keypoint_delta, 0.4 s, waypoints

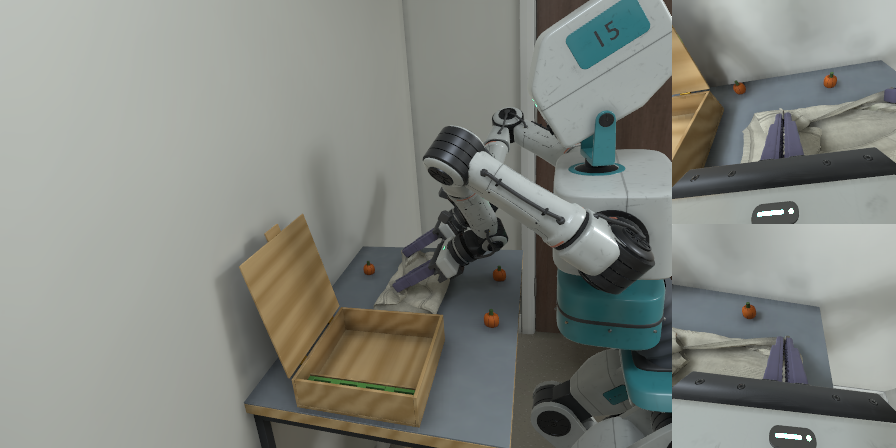R 129 577 1279, -78 56 29, 36 1 93, 5. L 79 570 1068, -79 54 30, 36 1 93, 4. Base. Camera 609, -5 34 94, 99 14 0

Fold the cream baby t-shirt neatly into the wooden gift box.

R499500499499500497504499508 L500499499505500514494501486 B500500500
